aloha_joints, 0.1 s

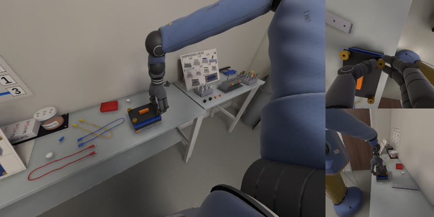R joints 128 40 -126 126 -66 17 -26, 625 -220 120, 0 0 -100, -96 -27 0, 13, tips 0 -19 177, 15 16 178, -15 17 178. Torso joints 618. Base. Camera 134 -39 591, 69 -29 -66, -39 -92 0
[2.238, 0.704, -2.207, 2.191, -1.153, 0.299, -0.456, 0.08, 0.000, -0.019, 0.177, 0.015, 0.016, 0.178, -0.015, 0.017, 0.178, 0.618, 0.000, 0.000, 0.000]

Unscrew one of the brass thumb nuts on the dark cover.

[2.254, 0.694, -2.226, 2.194, -1.134, 0.304, -0.859, 0.00, 0.000, -0.008, 0.172, 0.015, 0.009, 0.175, -0.015, 0.009, 0.175, 0.618, 0.000, 0.000, 0.000]
